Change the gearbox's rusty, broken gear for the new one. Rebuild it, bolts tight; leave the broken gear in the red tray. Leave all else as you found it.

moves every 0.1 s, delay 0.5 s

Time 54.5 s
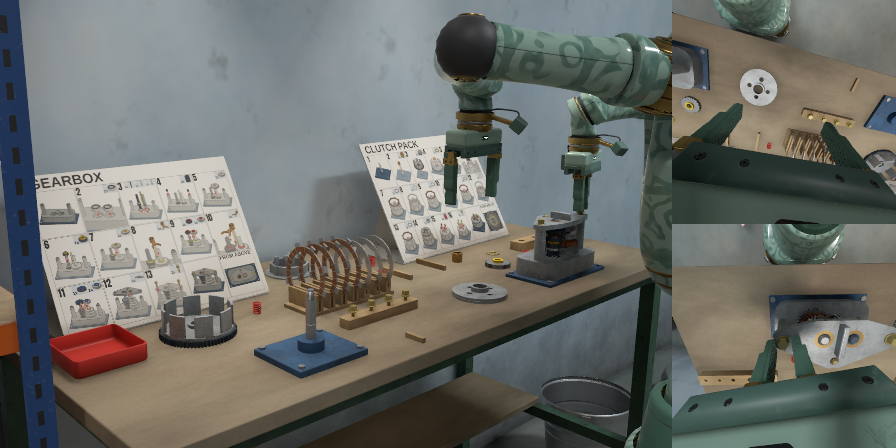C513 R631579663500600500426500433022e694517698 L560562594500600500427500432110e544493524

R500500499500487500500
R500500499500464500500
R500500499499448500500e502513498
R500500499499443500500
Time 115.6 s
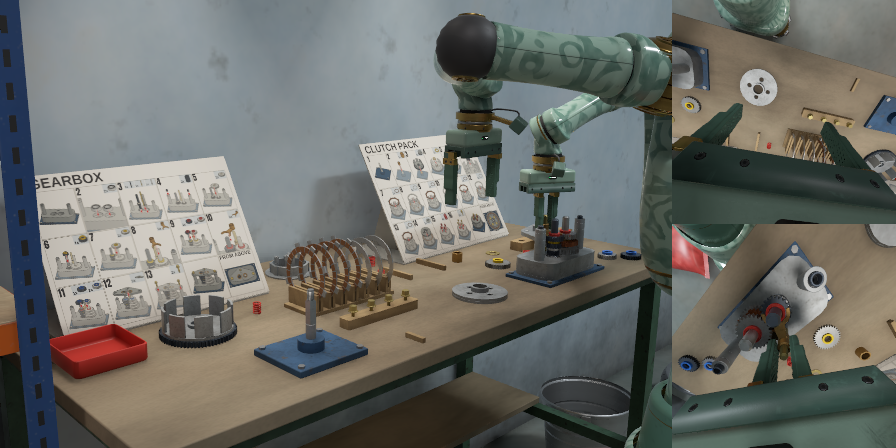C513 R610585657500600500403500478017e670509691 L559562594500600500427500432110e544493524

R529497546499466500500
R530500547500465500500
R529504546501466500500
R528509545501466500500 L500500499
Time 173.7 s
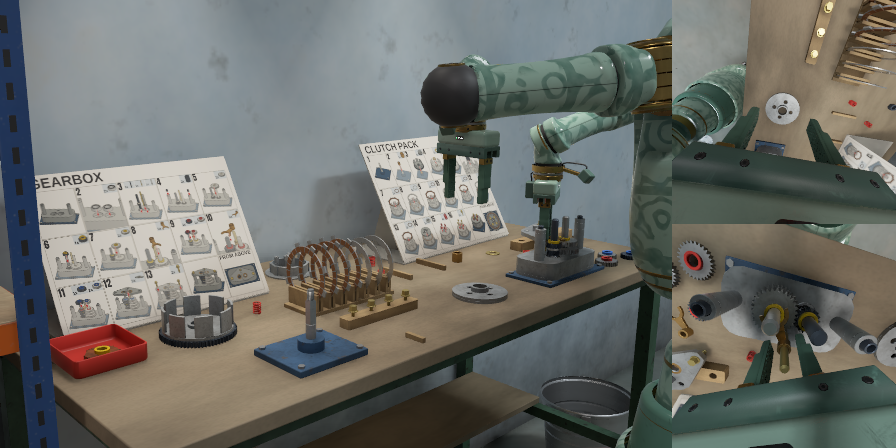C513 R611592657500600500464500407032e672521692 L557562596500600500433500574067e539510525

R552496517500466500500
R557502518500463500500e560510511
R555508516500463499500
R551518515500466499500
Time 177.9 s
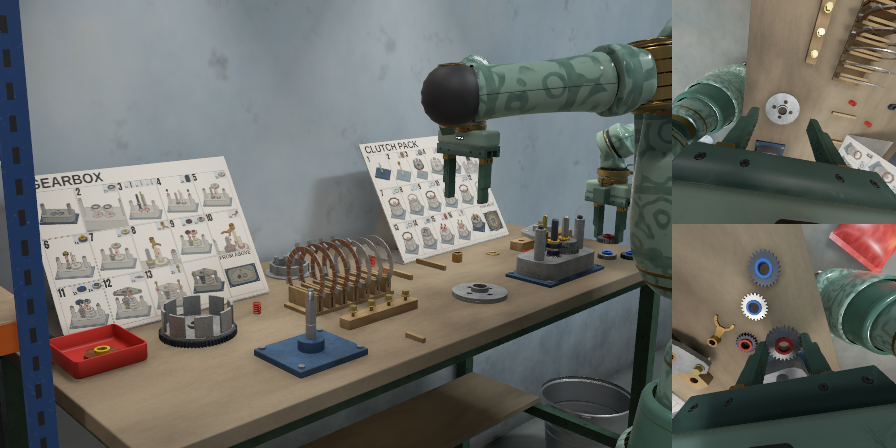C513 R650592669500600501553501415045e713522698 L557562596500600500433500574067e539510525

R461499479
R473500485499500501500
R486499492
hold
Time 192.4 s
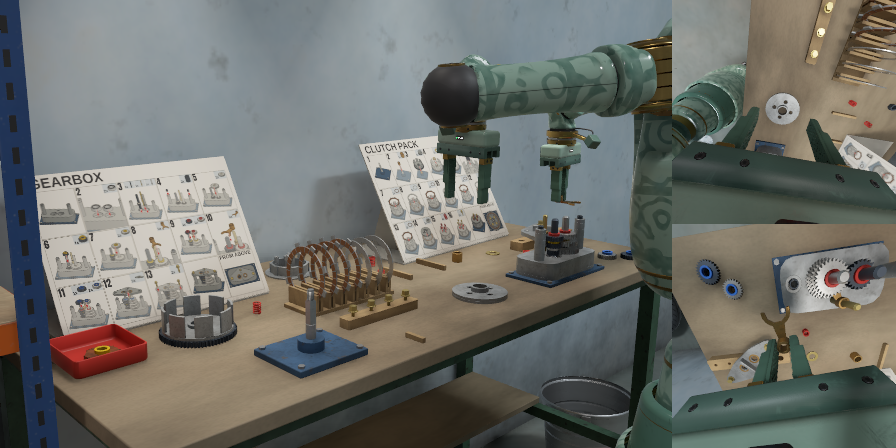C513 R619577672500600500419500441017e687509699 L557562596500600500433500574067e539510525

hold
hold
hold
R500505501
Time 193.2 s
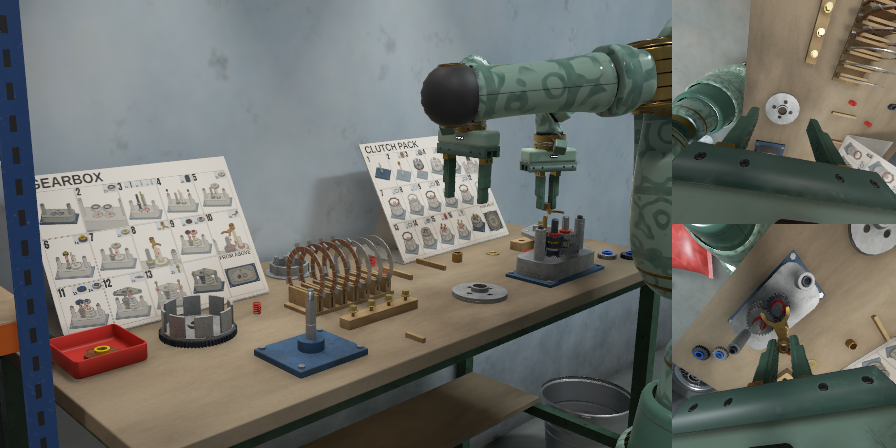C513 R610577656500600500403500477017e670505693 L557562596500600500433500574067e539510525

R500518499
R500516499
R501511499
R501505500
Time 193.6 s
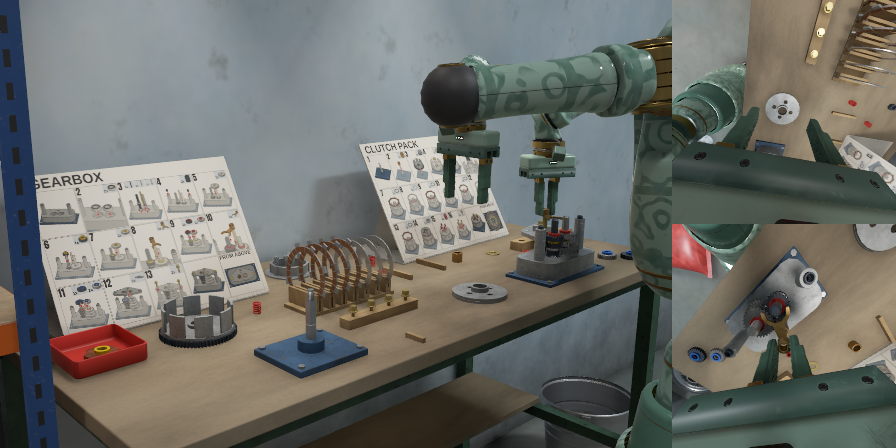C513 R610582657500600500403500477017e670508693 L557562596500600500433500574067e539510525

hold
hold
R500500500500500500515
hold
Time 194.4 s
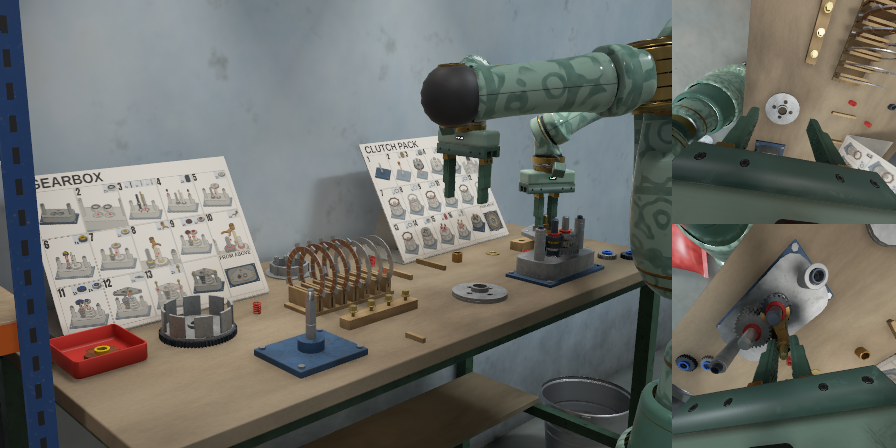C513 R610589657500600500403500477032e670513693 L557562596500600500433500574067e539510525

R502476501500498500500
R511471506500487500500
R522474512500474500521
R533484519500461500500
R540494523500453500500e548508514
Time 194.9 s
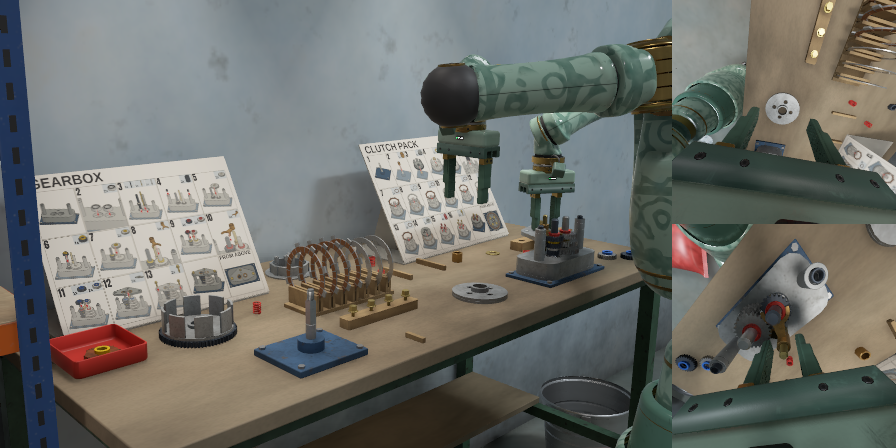C513 R610588657500600500403500477032e670512693 L557562596500600500433500574067e539510525

R544500525500449500500
R544501525500448500500
R544502524500448500500
R544505524501448500500
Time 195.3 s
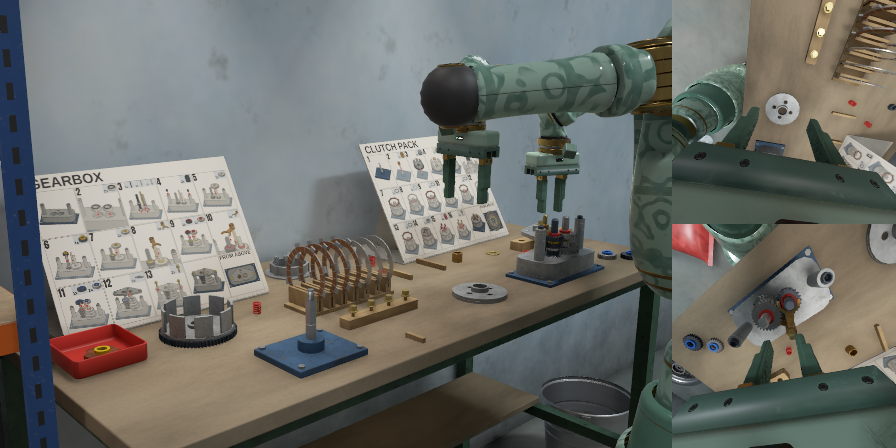C513 R616577661499600500412499453053e680507697 L557562596501600500433500574067e539510525

R543513524501450500500
R540523522501454500500
R532533517500463499500
R521539512500475499500
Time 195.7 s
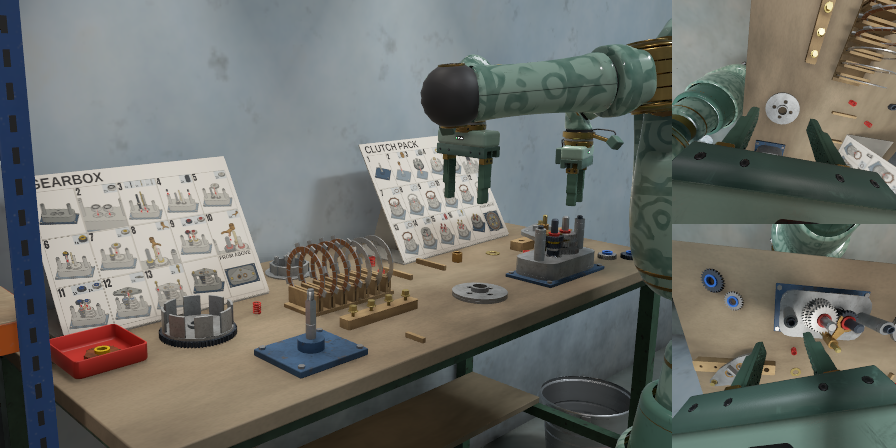C513 R634576671499600499467499405053e703511701 L557562596501600500433500574067e539510525

R511535506500486500500
R505526502
R502513500501499500500
hold
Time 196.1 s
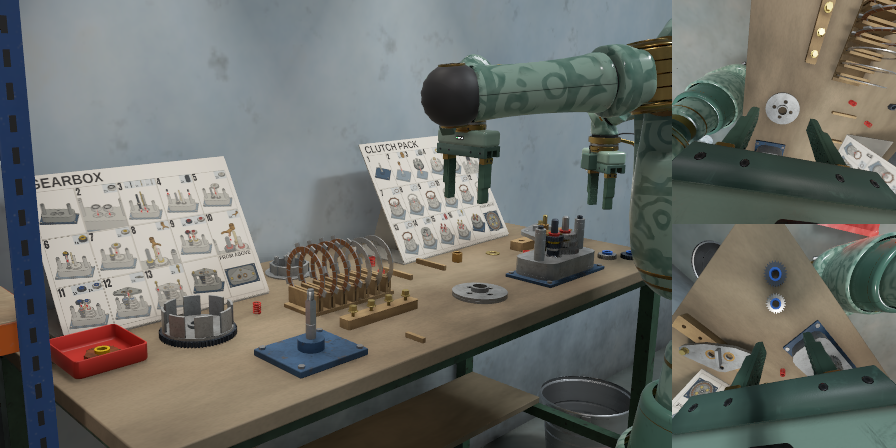C513 R652586682500600500541500409053e722517698 L558562596500600500433500574067e539510525

hold
R500509499
R501519498
R501524498
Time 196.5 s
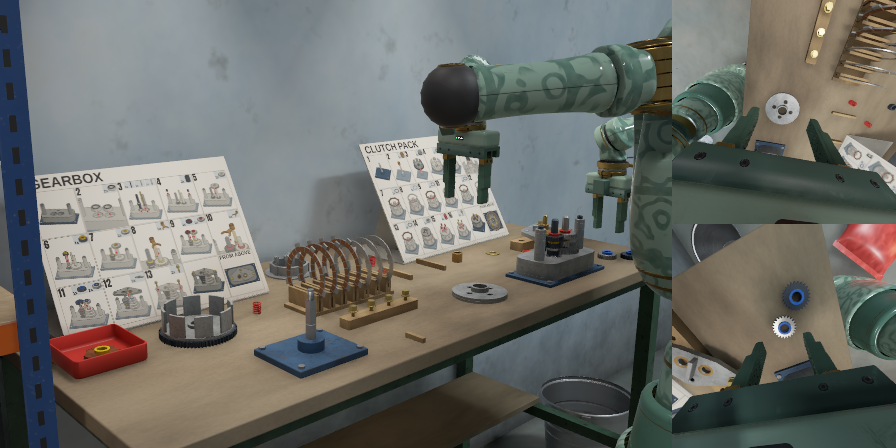C513 R655597683500600499552499415053e724522697 L557562596500600500433500574067e539510525

R501524498
R501520498
R501514499
R500507500
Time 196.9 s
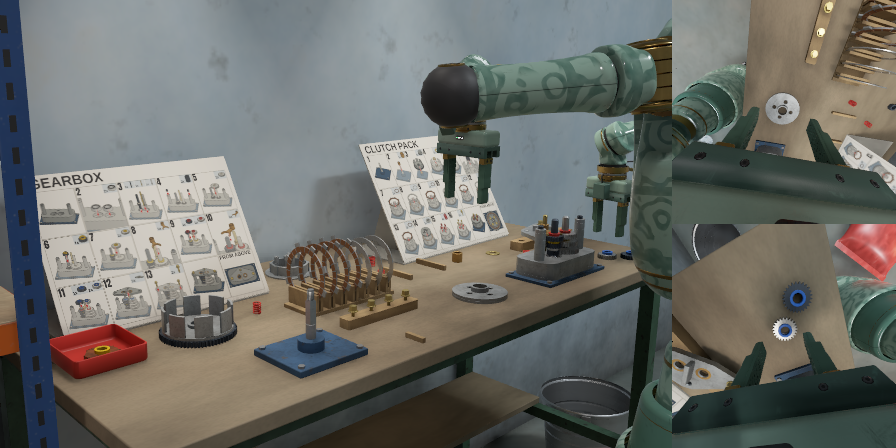C513 R655600683500600500552500415053e723524696 L557562596500600500433500574067e539510525

hold
hold
R500499500500500500460
R500499500500500500460
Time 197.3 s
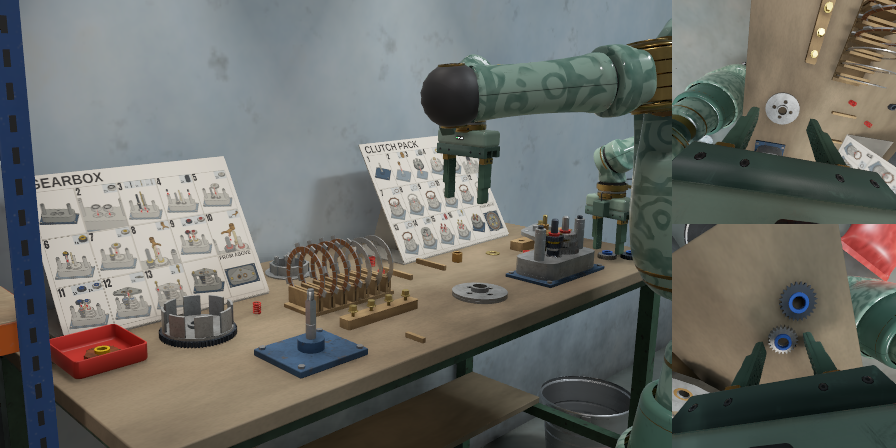C513 R656610683501600500552500415053e722528695 L557562596500600500433500574067e539510525

R500499500500500500460
R500500499500500501490
R500499500500500501490
R501499500500500500490
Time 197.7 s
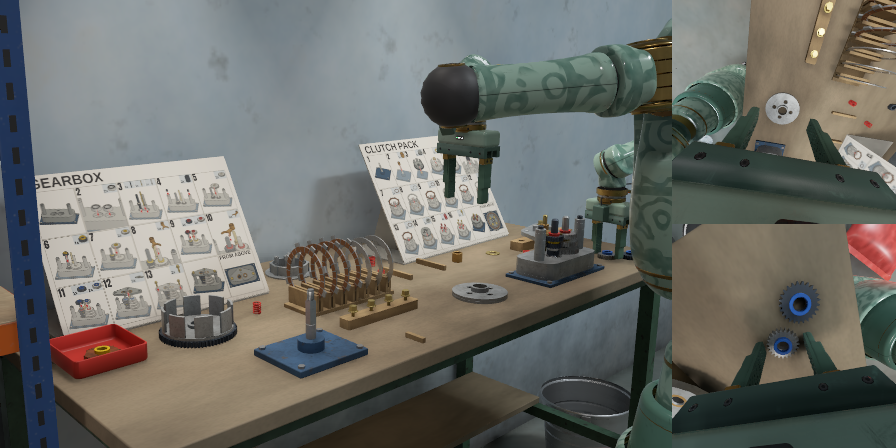C513 R656611683501600500552500415040e721528695 L557562596500600500433500574067e539510525

hold
R500500499
hold
hold
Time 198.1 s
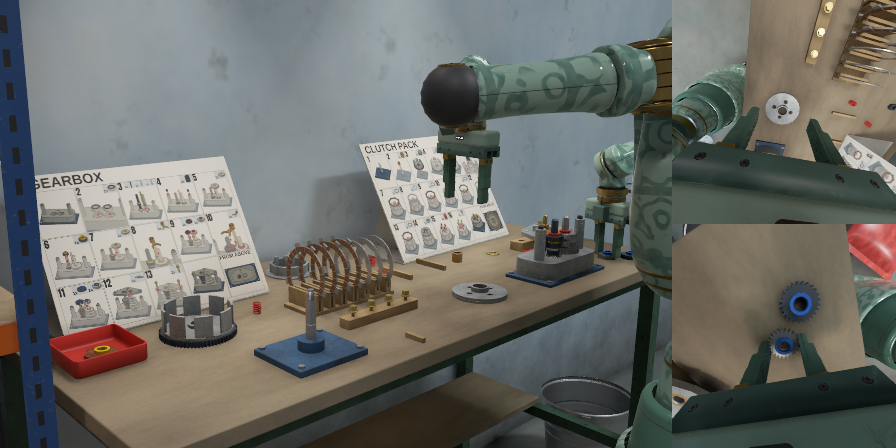C513 R656611683500600500553500415038e722528695 L557562596500600500433500574067e539510525

hold
hold
hold
hold
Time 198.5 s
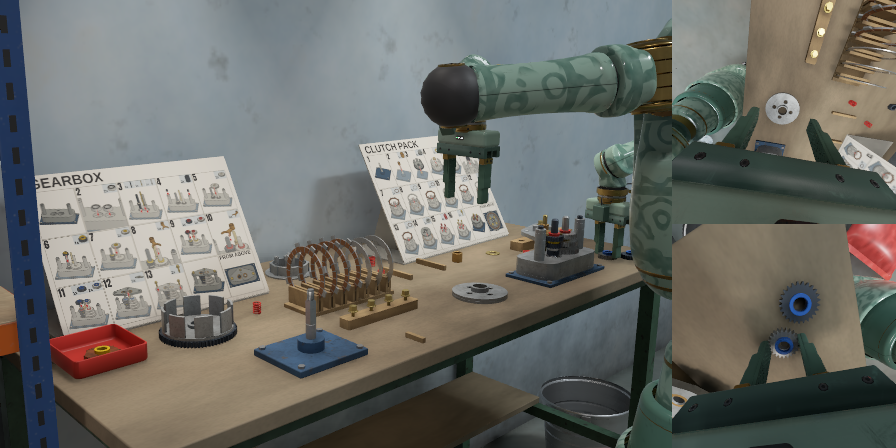C513 R656611683500600500552500415038e722528695 L557562596500600500433500574067e539510525

hold
R500487500
R500472500
R499458500
R498450498
R492448494
R485452488
R474461478
R465471471
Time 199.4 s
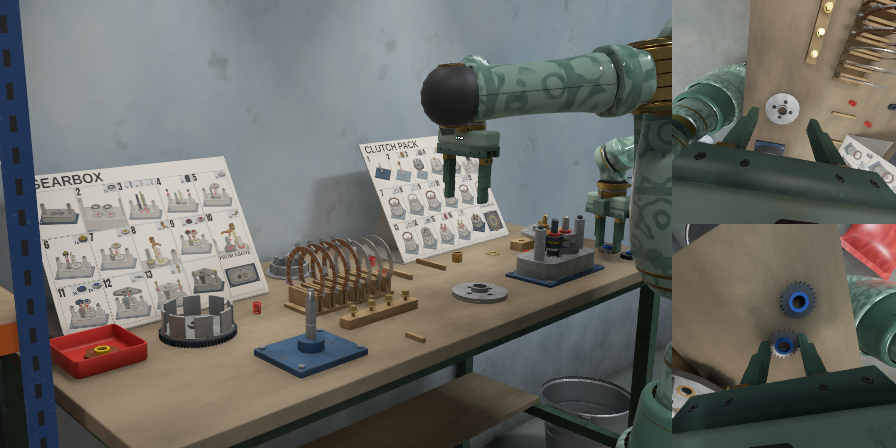C513 R656603683500600500552500415038e724523696 L557562596500600500433500574067e539510525

R458483466
R456493463
R456499463
R458500465
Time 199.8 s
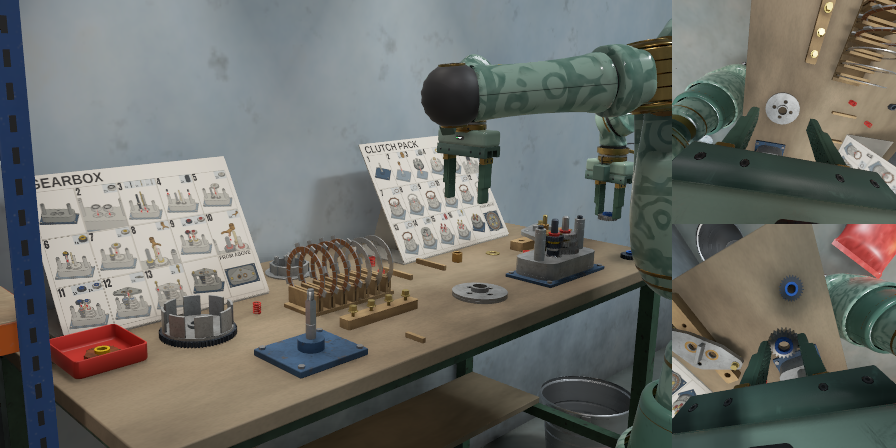C513 R651582679500600500552501415038e718516699 L557562596500600500433500574067e539510525

R466500471499500501500
R476500480
R488500490
hold
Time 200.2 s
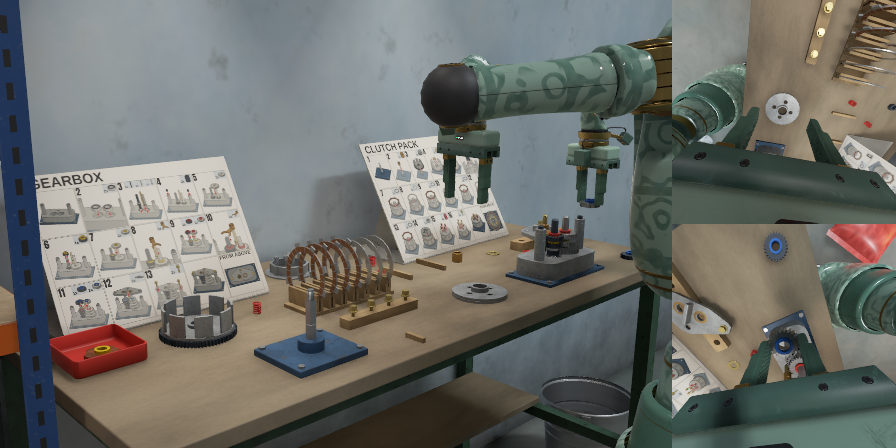C513 R634576664501600501552500415038e693515700 L557562596500600500433500574067e539510525

hold
hold
R500504499
R500509499
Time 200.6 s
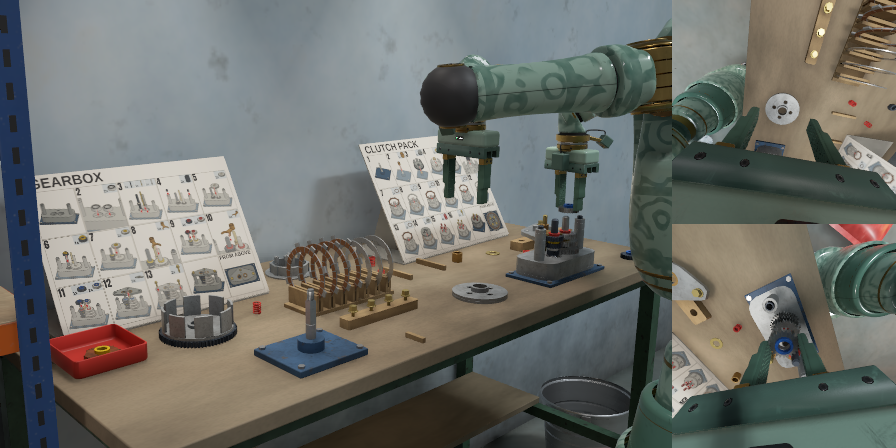C513 R621577653501600500552500415038e679515696 L557562596500600500433500574067e539510525

R501512500
R501512500
R500513500
R500514500
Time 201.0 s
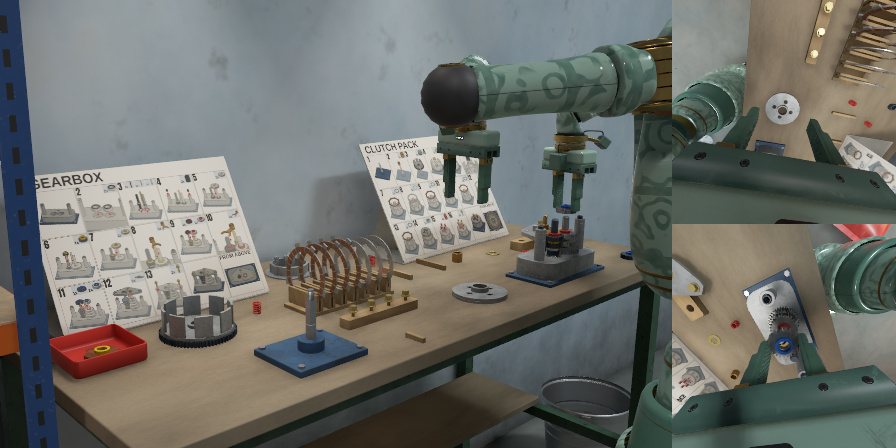C513 R620577653500600500552500415038e679516696 L557562596500600500433500574067e539510525

R500512500
R501509499
R500505500
hold
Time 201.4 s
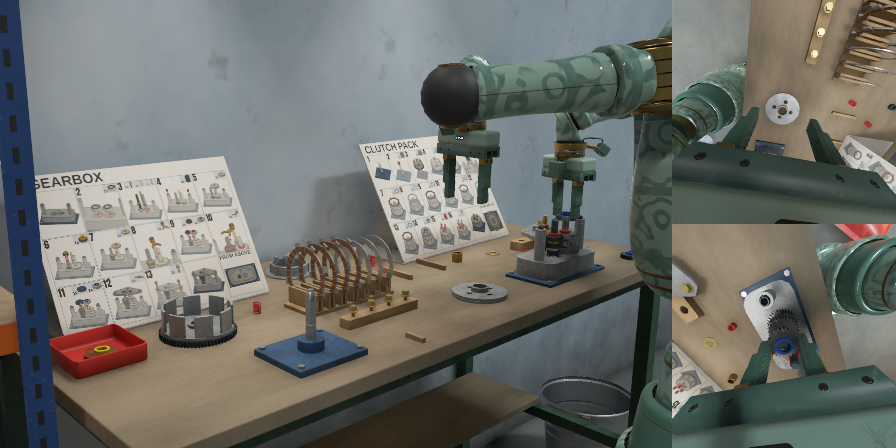C513 R621583653500600500552500415038e679519695 L557562596500600500433500574067e539510525

R500502500
hold
R501502500500500500515
hold
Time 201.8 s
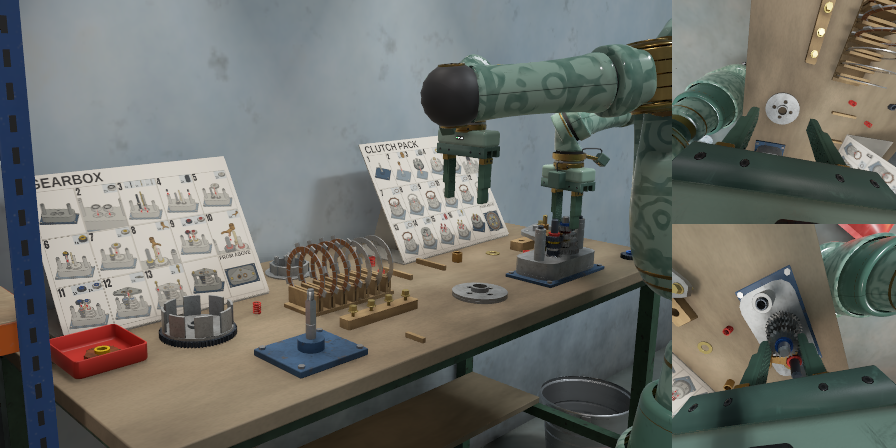C513 R621587653500600500552500415038e679522695 L557562596500600500433500574067e539510525

hold
hold
R500497499
R500485500
R503474502
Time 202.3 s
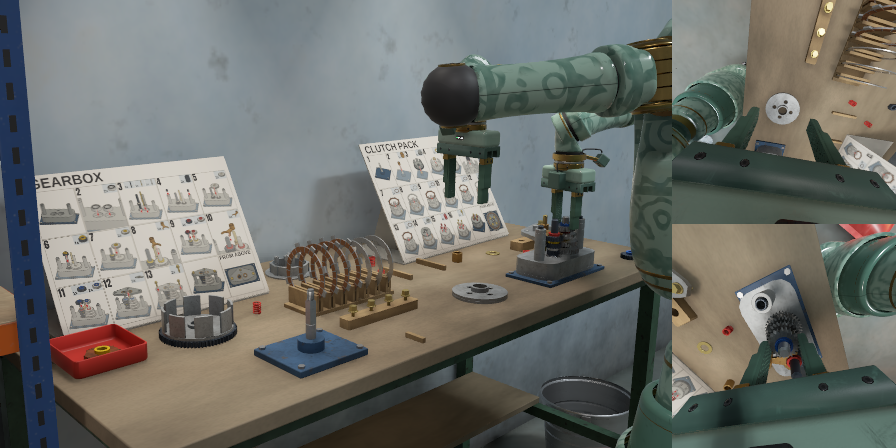C513 R621587653500600500553500415053e679522695 L557562596500600500433500574067e539510525

R519474511500498500500
R536481521500497500504
R549490529500496500500
R555497532500495500500
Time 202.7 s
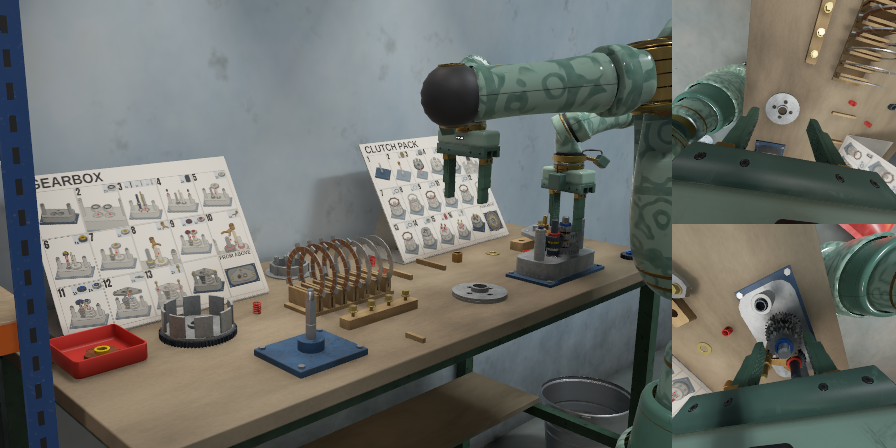C513 R621586653500600500553500415053e679521695 L557562596500600500433500574067e539510525

R557500532500495499500
R557503532501496499500
R555510531501496499500
R551520529500496499500
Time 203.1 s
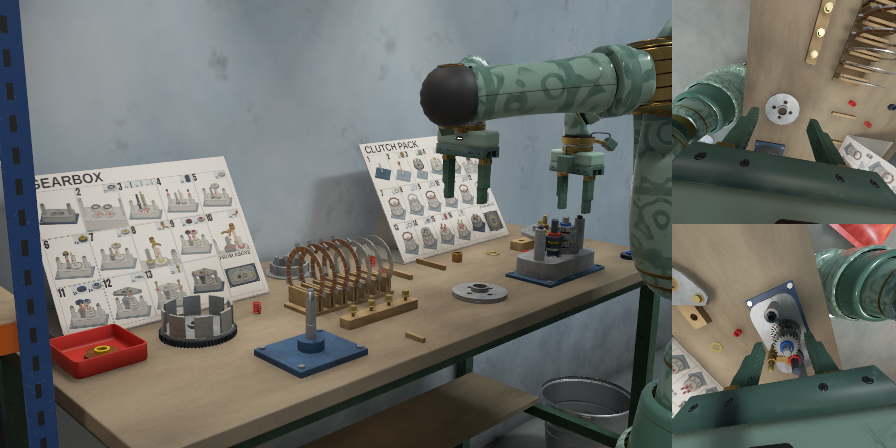C513 R633577661499600500556500417057e695514700 L557562596501600500433500574067e539510525

R540532522500497499500
R528540515500498499500
R515538508
R507529504501499500500
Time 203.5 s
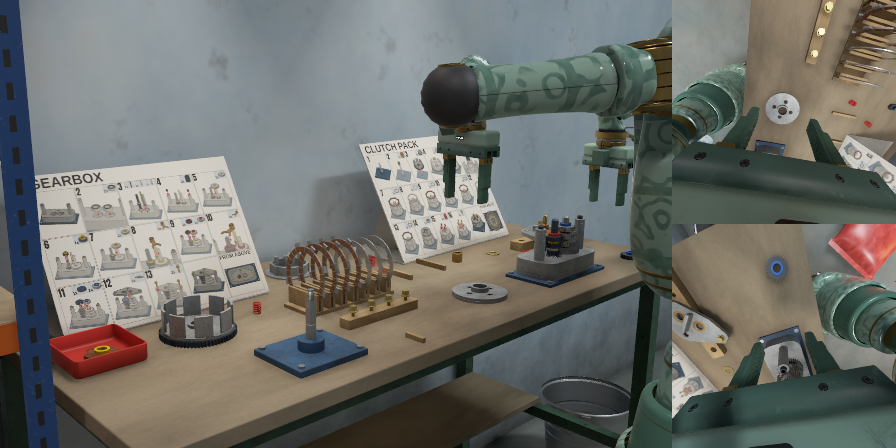C513 R654577673499600500560501420057e725513698 L557562596501600501433500574067e539510525

R502516500
hold
hold
hold
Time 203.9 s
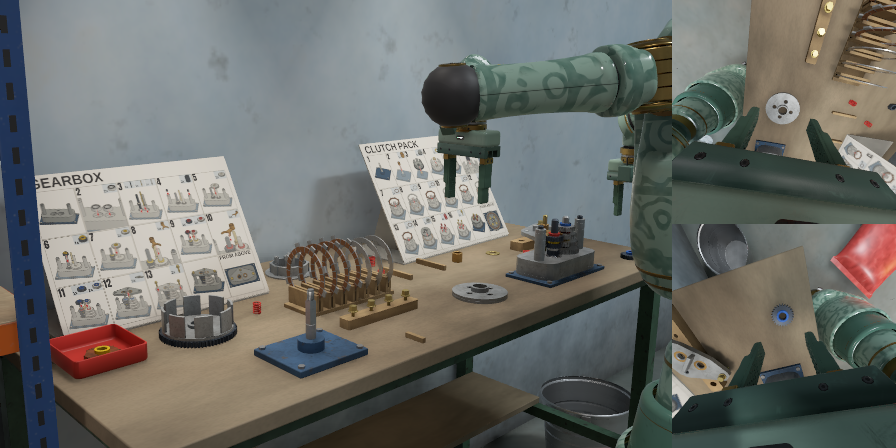C513 R669592682500600499564499423057e737517693 L557562596500600500433500574067e539510525

R500509500
R501519500
R501524500
R501523500
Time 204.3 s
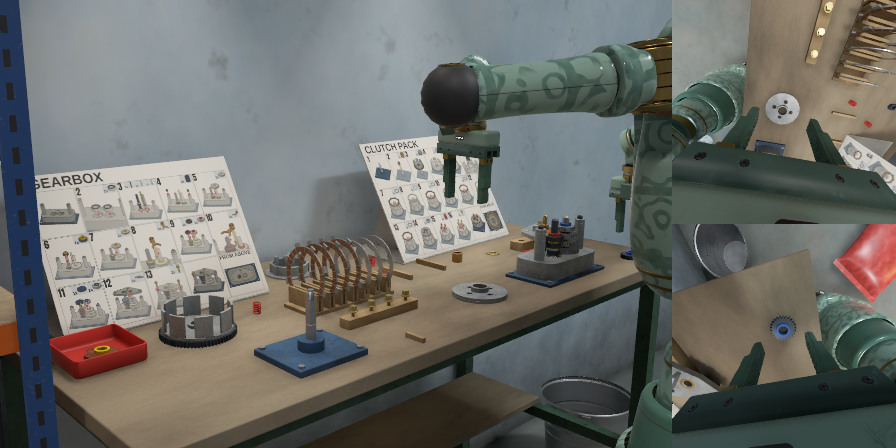C513 R670598682500600500564500423057e737518692 L557562596500600500433500574067e539510525

R501519500
R500514499
R500507499
hold
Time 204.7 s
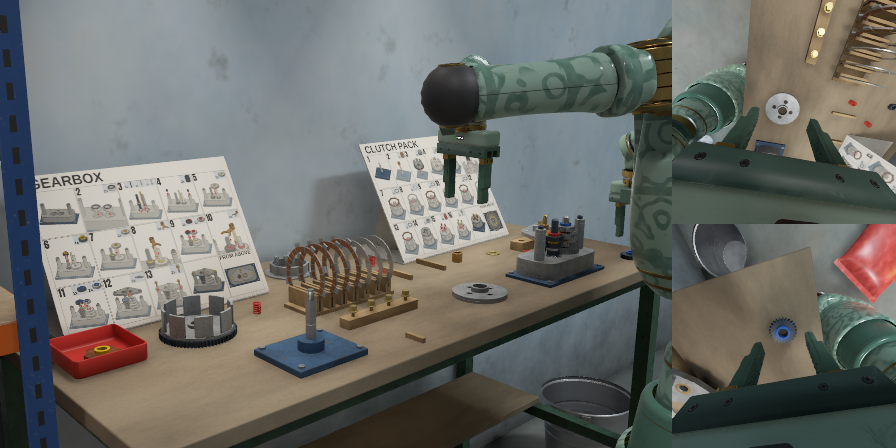C513 R670603682500600500564500423057e736521692 L557562596500600500433500574067e539510525

R501500500
R501500500500500500460
R500500500500500500460
R500499500500500500460
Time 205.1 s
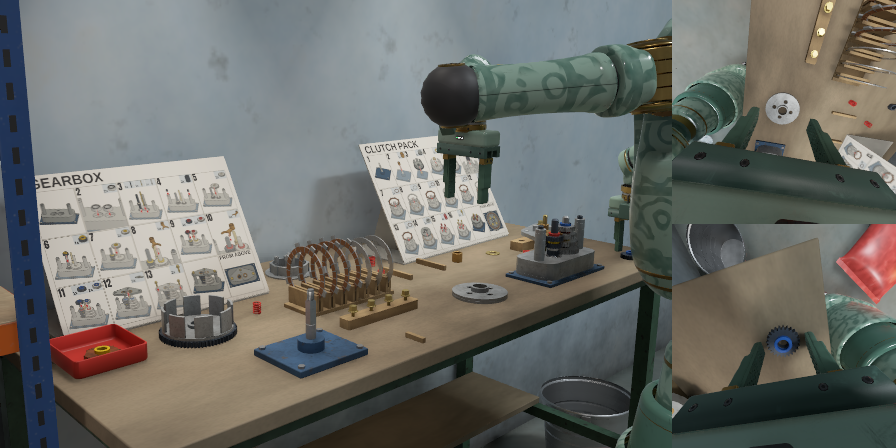C513 R670611682500600500564500423057e734524692 L557562596500600500433500574067e539510525

R500499500500500500490
R500499500500500500490
R500500500500500500490
hold
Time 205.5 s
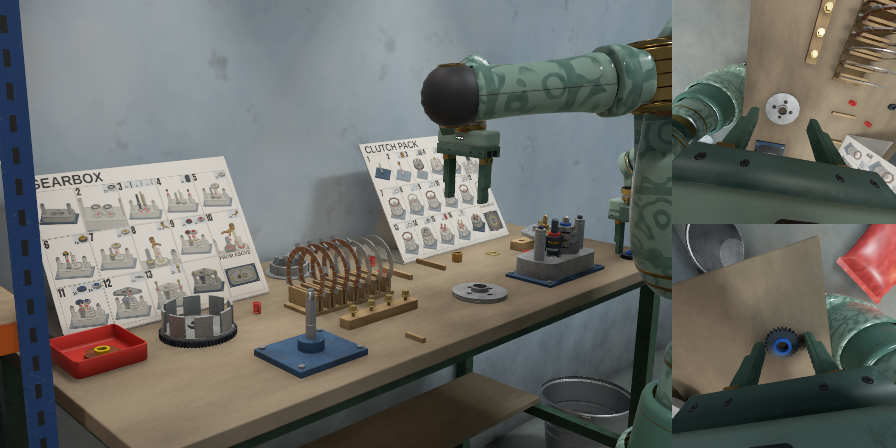C513 R670611682500600500564500423042e734524692 L557562596500600500433500574067e539510525

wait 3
R500486500
R500472500
R499459500
R497452499
R492450495500499500500
R485452491500498500500
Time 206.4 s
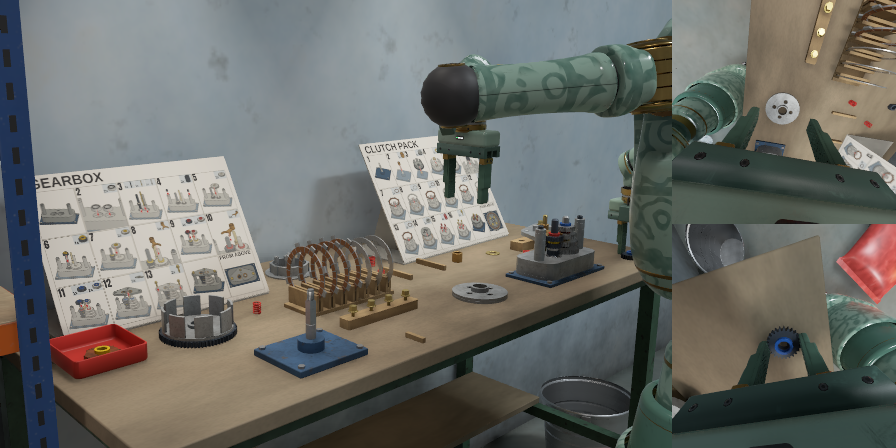C513 R670607683500600500564500423042e735523692 L557562596500600500433500574067e539510525

R474460484500497500500
R464469477499495499500e456495517
R456482472499494499500e443499518
R453492471500494500500e438501514
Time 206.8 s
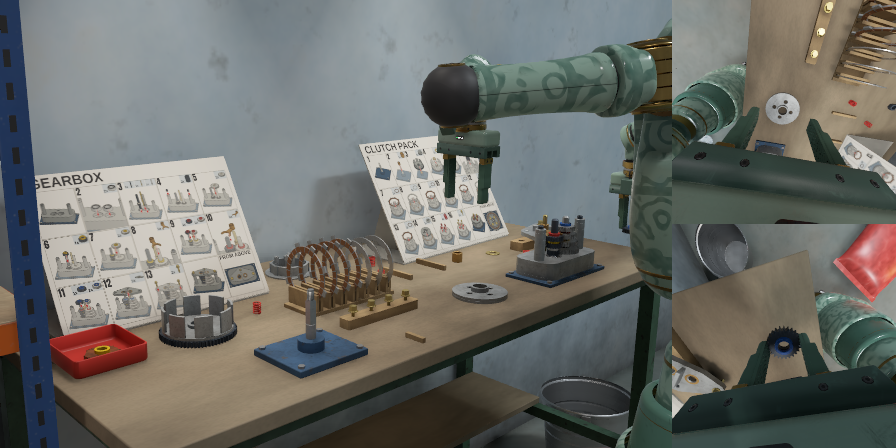C513 R668590682500600500564501423042e738516693 L557562596500600500433500574067e539510525

R452498470500494501500
R452499469500494501500
R452500468499493501500
R452500469499493501500
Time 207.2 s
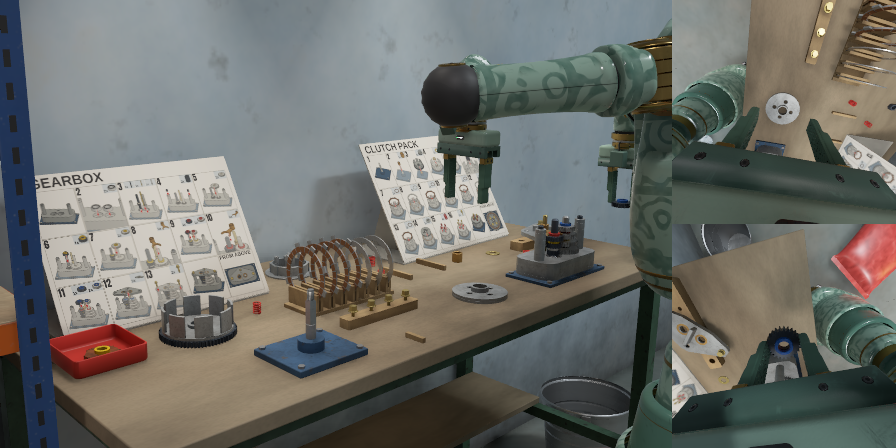C513 R652577671501600500570499429042e721514699 L557562596500600500433500574067e539510525

R453500470500494501500
R455500472500494501500
R464500477499495501500
R475499484499497501500
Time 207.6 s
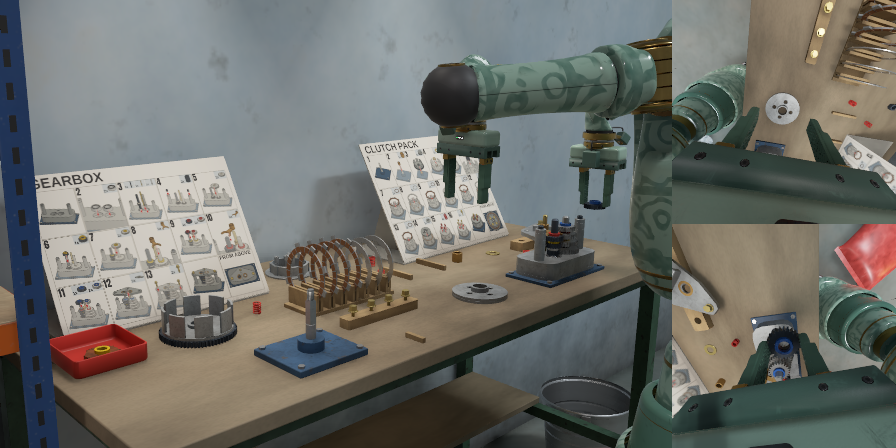C513 R632576658501600500577499436042e694515700 L557562596500600500433500574067e539510525

R488499492
R496499498
R500500500500500501500
hold
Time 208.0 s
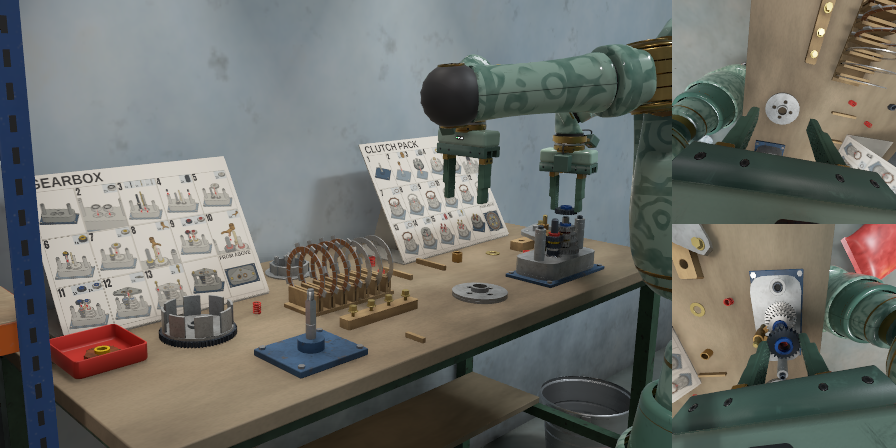C513 R615577647501600500581499442042e672516693 L557562596500600500433500574067e539510525

hold
R500504500
R500509500
R500512500
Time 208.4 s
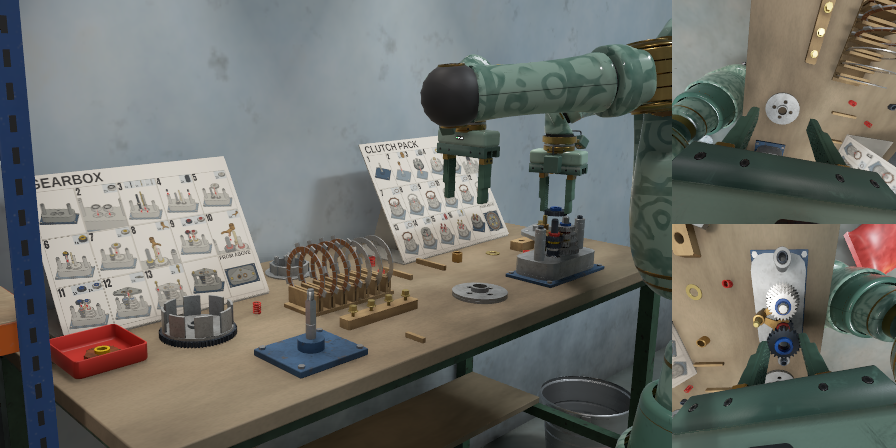C513 R613577646500600500582500442042e669516692 L557562596500600500433500574067e539510525

R500511500
R500513499e502513498
R500514499e502515497
R500512500
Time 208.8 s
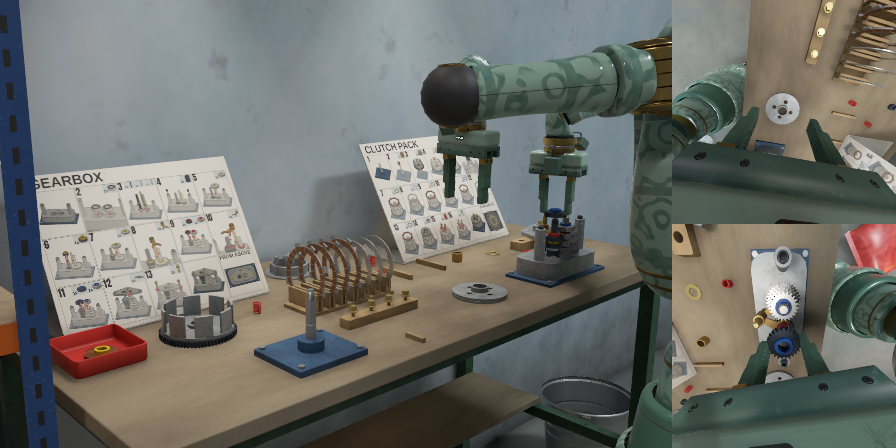C513 R613579646500600500582500442042e669518691 L557562596500600500433500574067e539510525

R500509500
R501505499
hold
hold
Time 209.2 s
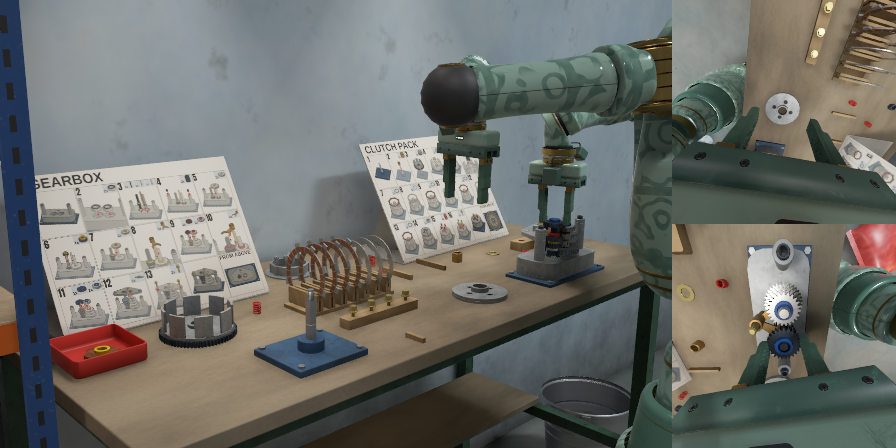C513 R613585646500600500582500442042e669523690 L557562596500600500433500574067e539510525

R500502500500500500515
hold
hold
hold
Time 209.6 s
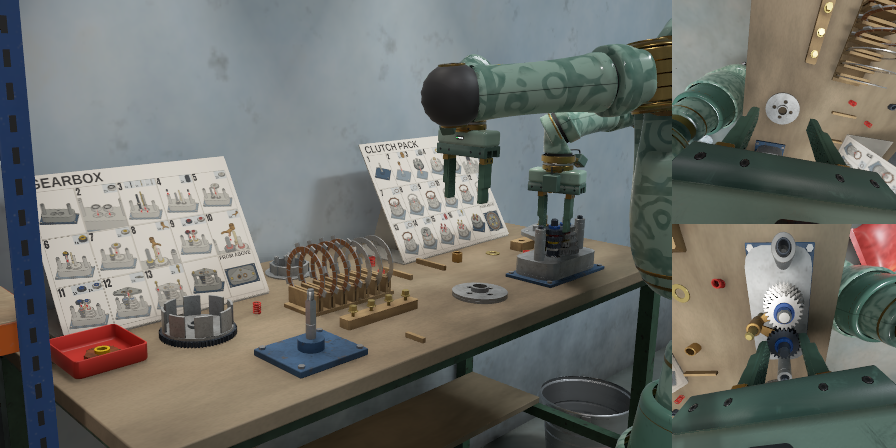C513 R613587646500600500582500442042e670524690 L557562596500600500433500574067e539510525

R501497499
R501487500
R501476503500501500500
R503474518500508500500
